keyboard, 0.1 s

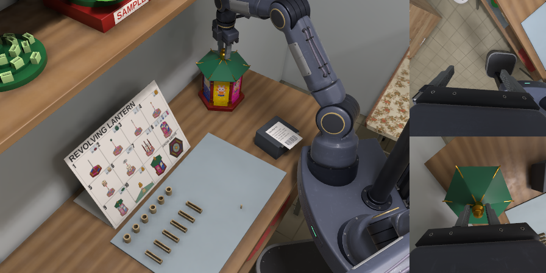R 86 1025 1307, 0 100 0, 51 0 -86, 36. L 199 883 222, 0 100 0, -15 0 99, 110. Base. Camera 1257, 1 76 65, 100 -1 0

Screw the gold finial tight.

R> s1 x8
